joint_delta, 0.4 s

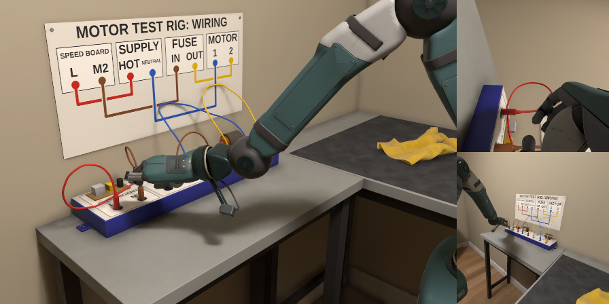R joints -11 21 121 -38 -50, 673 107 94, 76 -32 -57, 57 74 35, 11, tips 17 29 106, 17 66 108, 7 44 74. Torso joints 478. Base. Camera 142 715 459, 46 -82 -35, -87 -49 0

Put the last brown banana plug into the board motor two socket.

R495399567531666509t499492501i500508500m500500501 B500500500
